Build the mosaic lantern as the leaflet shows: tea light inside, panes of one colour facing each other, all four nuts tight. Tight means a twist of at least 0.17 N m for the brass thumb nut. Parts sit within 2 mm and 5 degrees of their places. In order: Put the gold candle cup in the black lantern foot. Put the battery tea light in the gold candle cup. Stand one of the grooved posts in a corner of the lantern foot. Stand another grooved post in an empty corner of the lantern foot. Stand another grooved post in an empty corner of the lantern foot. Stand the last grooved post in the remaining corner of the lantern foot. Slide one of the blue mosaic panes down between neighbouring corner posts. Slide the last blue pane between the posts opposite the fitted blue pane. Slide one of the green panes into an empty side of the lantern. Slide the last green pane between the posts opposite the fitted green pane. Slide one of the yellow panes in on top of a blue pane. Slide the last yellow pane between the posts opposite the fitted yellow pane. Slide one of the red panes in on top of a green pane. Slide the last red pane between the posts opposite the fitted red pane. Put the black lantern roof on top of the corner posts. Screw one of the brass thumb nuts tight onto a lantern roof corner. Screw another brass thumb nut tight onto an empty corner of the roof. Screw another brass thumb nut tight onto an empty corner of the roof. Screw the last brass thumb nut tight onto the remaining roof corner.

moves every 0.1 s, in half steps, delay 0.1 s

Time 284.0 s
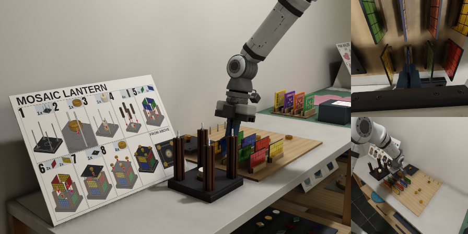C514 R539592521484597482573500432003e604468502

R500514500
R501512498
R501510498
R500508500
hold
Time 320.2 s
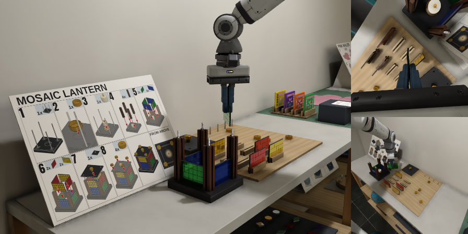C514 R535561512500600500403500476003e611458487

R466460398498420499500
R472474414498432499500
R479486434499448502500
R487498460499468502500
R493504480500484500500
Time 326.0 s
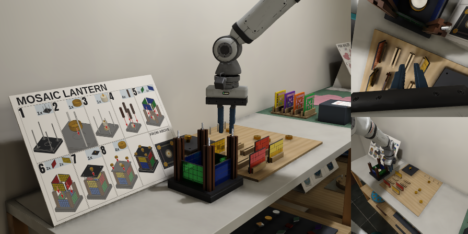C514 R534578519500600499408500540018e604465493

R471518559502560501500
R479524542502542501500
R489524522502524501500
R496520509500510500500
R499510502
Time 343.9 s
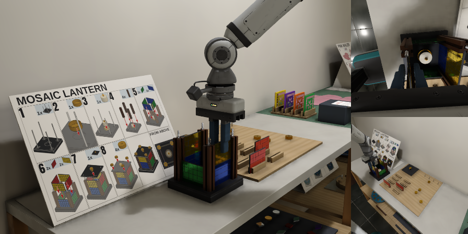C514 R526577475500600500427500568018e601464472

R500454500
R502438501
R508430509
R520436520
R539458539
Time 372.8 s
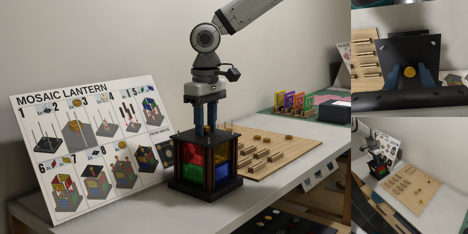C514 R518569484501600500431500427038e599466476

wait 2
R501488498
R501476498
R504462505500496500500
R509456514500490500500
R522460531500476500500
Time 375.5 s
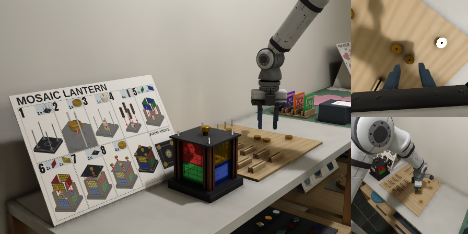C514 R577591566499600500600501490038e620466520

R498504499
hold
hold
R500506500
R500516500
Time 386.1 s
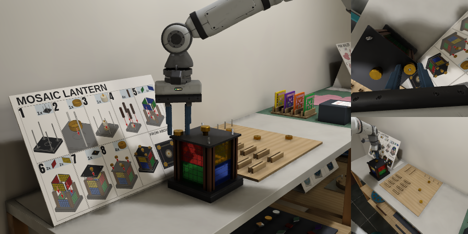C514 R501569483500600500403500476032e588478476

R500498500501384498500
R501500498500384500500
R500500500500384500500
R500498500500384500500
R500500500500384500500
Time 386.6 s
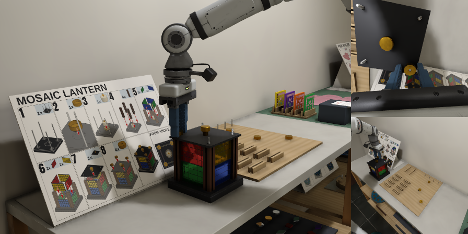C514 R501569483500600500472500404032e588478476

R500500500500384500500
R502500501500384500500
R500498500500384500500
R500500500500384500500
R500500500502384501500
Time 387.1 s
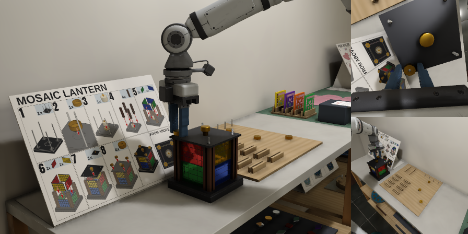C514 R501568483500600499569499428032e588478476

R501500498502384501500
R501498498500384500500
R500498500501384498500
R500500500500384500500
R500500500500384500500
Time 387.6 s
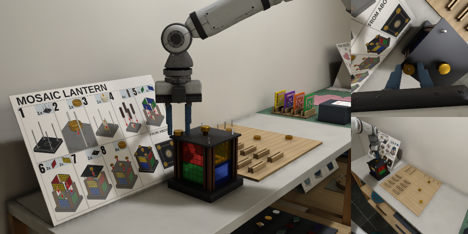C514 R501568483500600500597500524032e588478476

R502500501500384500500
R500500500500384500500
R500500500500392500481
R500498500500430500500
hold
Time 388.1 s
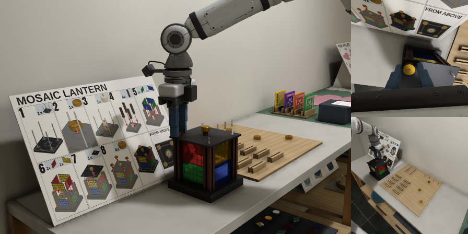C514 R501569483500600500533500594032e588478476

hold
R502500501
hold
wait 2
R502500501500546500500
R502500501500594500500
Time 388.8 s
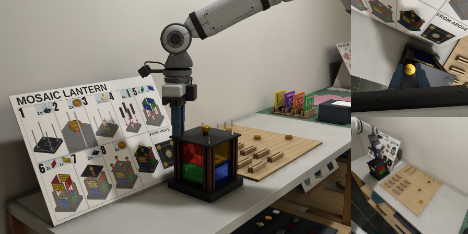C514 R501568483500600500531500595024e588478476

R502500501500616500500
R502500501500616500500
R502500501500616500500
R502500501500618500500
R502500501500618500500
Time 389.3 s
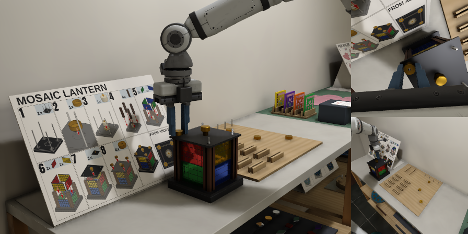C514 R501569483500600500594500534024e588478476

R502500501500618500500
R503500502500618500500
R503500502500618500500
R503500502500618500500
R503500502500618500500
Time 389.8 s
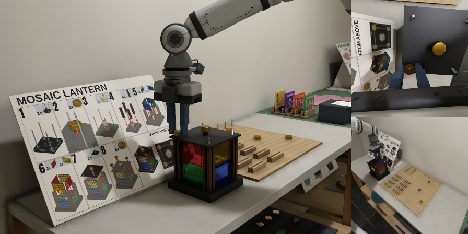C514 R501569483500600499569499428024e588478476

R503500502500618500500
R503500502500618500500
R503500502501618498500
R504500501501618498500
R504500501500618500500
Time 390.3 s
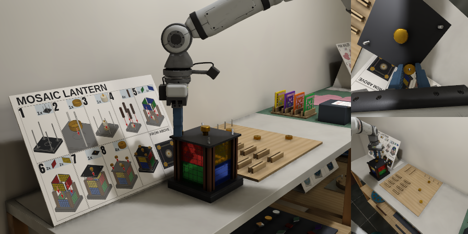C514 R501569483500600500472500404024e588478476

R503500500500618500500
R503500500498618499500
R503500500498616499500
R503498500500616500500
R503498500500618500500
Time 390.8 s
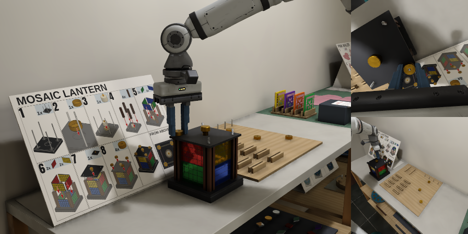C514 R501569483500600500403500476024e588478476

R503498500500618500500
R503498500500618500500
R503498500500618500500
R502498501500618500500
R502498501500618500500
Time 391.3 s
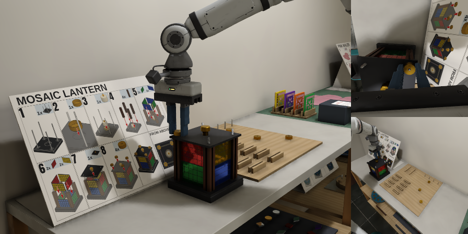C514 R501569483500600500431500572024e588478476

R502498501500610500515
R502498501500570500508
R502498501500528500500
hold
hold
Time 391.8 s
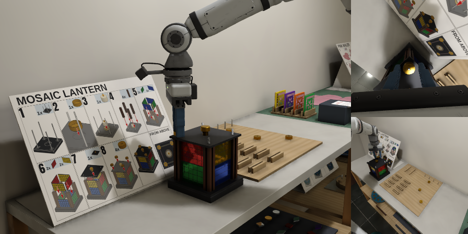C514 R501568483501600500487500599032e588478476

hold
R500500500500492500500
R500500500500452500500
R500500500500410500500
R501500498500390500500
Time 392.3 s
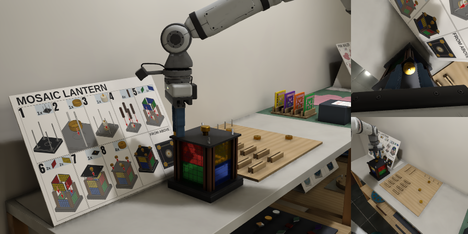C514 R501569483501600500465500594032e588478476

R501500498500386500500
R500498500500384500500
R500498500500384500500
R500498500500384500500
R500500500500384500500
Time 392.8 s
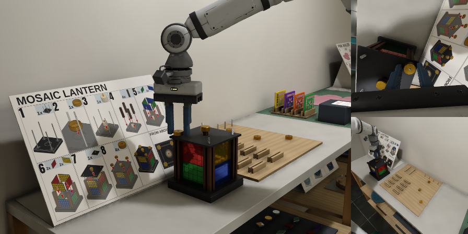C514 R501568483500600500404500528032e588478476

R500500500500384500500
R500500500500384500500
R500500500500384500500
R500498500500384500500
R502498501500384500500
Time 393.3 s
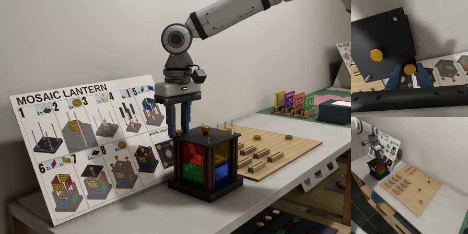C514 R501569483500600500435500424032e588478476

R500498500500384500500
R500500500501384498500
R500500500501384498500
R501500498500384500500
R503500500500384500500
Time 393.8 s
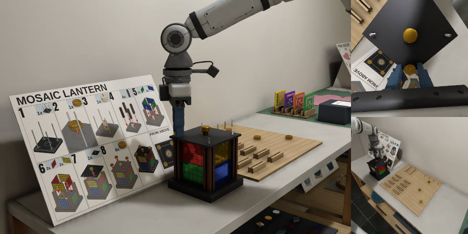C514 R501569483500600500534500406032e588478476

R500500500500384500500
R500500500500384500500
R500500500500384500500
R502498501500384500500
R500498500500384500500
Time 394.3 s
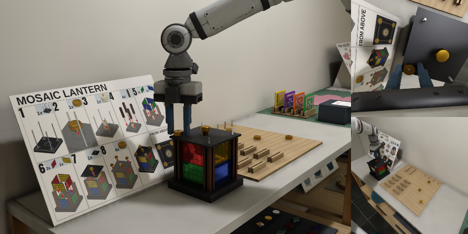C514 R502569483500600500596499472032e588478476

R500500500500384500500
R500500500500384500500
R500500500500384500500
R500500500500384500500
R501500498500392500500
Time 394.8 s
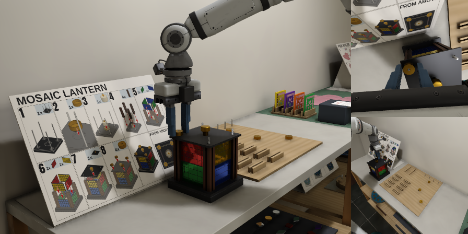C514 R501569483501600500565500576032e588478476

R501500498500430500500
R500498500499472502500
hold
R500500500500500500481
hold
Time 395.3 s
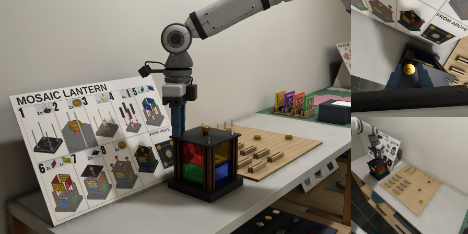C514 R501568483500600499528501596032e588478476

R500500500
hold
hold
hold
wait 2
R502498501500548500500
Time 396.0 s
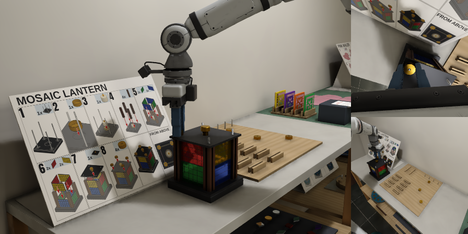C514 R501569483500600500528500596024e588478476

R502498501500594500500
R502498501500616500500
R502498501500616500500
R502498501500618500500
R502498501500618500500
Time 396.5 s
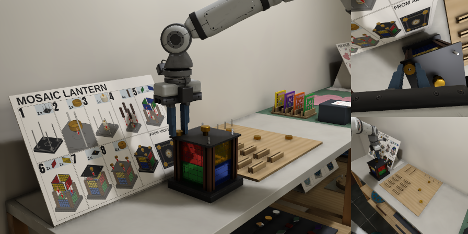C514 R501569483500600500594500534024e588478476

R502498501500618500500
R502498501500618500500
R502498501500618500500
R503498502500616500500
R503498502500616500500
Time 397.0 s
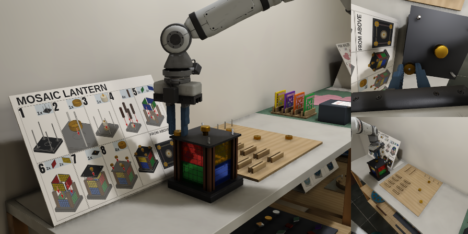C514 R501569483500600499576499435024e588478476

R503498502500618500500
R503498502500618500500
R503498502500618500500
R504498501500618500500
R504498501500618500500
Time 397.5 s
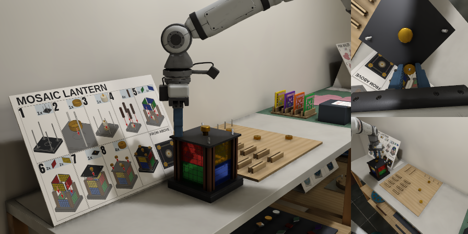C514 R501569483500600500482500402024e588478476

R504498501498618499500
R503498500498618499500
R503498500498618499500
R503498500500616500500
R503498500500616500500
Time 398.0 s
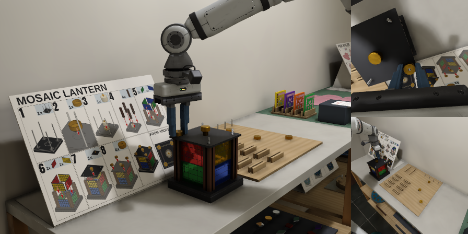C514 R501569483500600500410500457024e588478476

R503498500500618500500
R503498500500618500500
R503498500500616500500
R503498500500616500500
R503498500500618500500
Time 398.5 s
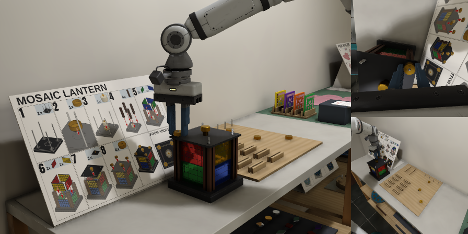C514 R501569483500600500424500565024e588478476

R502498501500618500500
R502498501500610500515
R502498501500570500508
R502496501500528500500
hold
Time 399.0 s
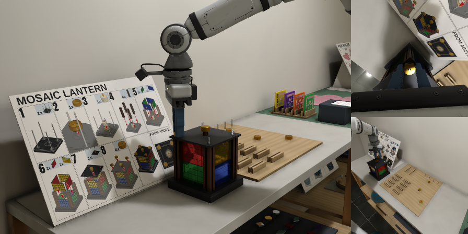C514 R501569483501600500487500599032e588478476

R501500498500492500500
R501500498500452500500
R500500500500410500500
R500498500500388500500
R500500500500386500500
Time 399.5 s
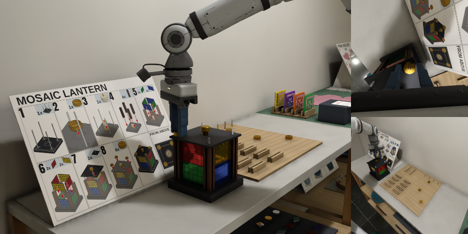C514 R502569483501600500439500579032e588478476

R500500500500384500500
R500500500500384500500
R500498500500384500500
R500498500500384500500
R500500500500384500500
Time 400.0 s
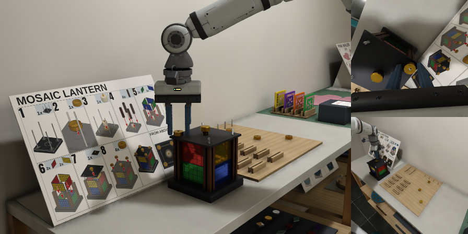C514 R501569483500600500400500497032e588478476

R500500500500384500500
R500500500500384500500
R500498500500384500500
R501498498501384498500
R501500498501384498500
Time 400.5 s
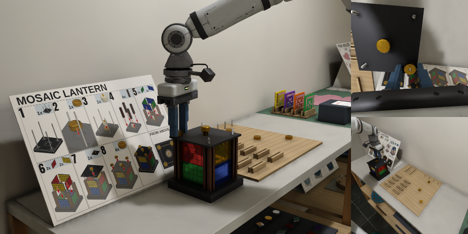C514 R501568483500600500462500407032e588478476

R500500500500384500500
R500500500500384500500
R502500501500384500500
R500500500500392500500
R500498500500430500500
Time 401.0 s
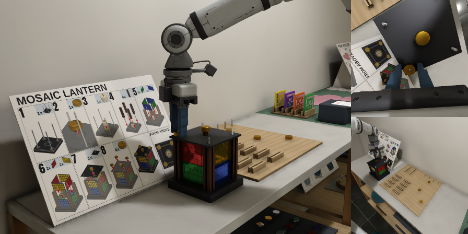C514 R501569483500600499560499420032e588478476

hold
hold
R500500500500500500481
hold
hold
hold
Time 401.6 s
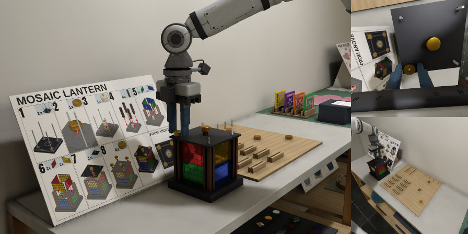C514 R501569483500600499569499428026e588478476

hold
hold
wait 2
R500500500500542500500
R500500500500584500500
R500500500500604500500
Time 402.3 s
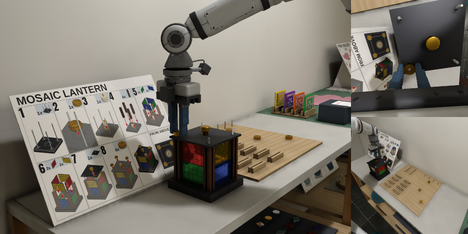C514 R501569483500600499554499416024e588478476

R500500500500604500500
R500500500500604500500
R500500500500604500500
R502500501500606500500
R502500501500606500500
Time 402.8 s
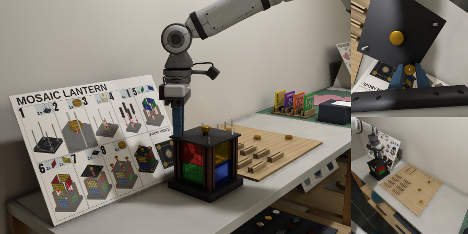C514 R501569483500600500463500407024e588478476

R502500501500606500500
R500500503500604500500
R500500503500606500500
R502500501500604500500
R502500501500598500500
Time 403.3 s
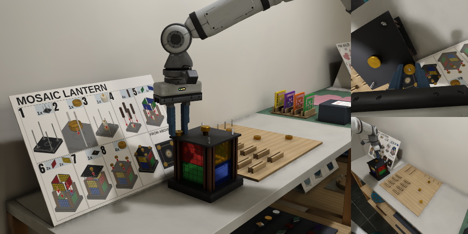C514 R501569483500600500403500475022e588478476

R503500500500592500500
R502500501500586500500
R503500500500582500500
R503500500500576500500
R501498498500568500500
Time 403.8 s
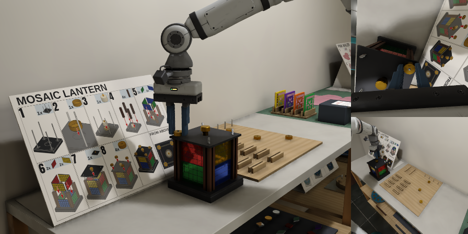C514 R501569483500600500413500550024e588478476

R501498498500544500500
hold
hold
hold
R502498501500528500500
